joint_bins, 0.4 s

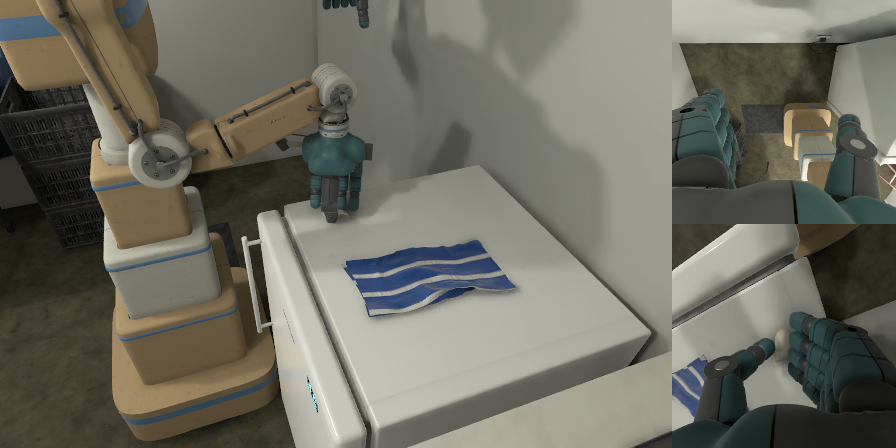R joints 5 10 102 7 -108 -61, 400 -320 30, -1 -3 -100, 44 90 -3, 19, tips 0 -27 180, 43 18 183, 14 18 183, -14 18 183, -43 18 183. L joints 53 18 61 21 -113 98, 647 243 257, 1 0 -100, 1 -100 0, 156, tips 0 97 180, 43 -93 183, 14 -93 183, -14 -93 183, -43 -93 183. Torso joints 685. Camera 140 -1075 667, 25 71 -65, 94 -33 0

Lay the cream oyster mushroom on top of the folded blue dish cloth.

140 115 115 114 132 71 7 128 128 128 128 128 128 128 128 128 128 128 128 128 128 128 128 128 128 128 128 128 255 128 128 128 128 128 128 128 128 128 128 128 128 128 128 128 128
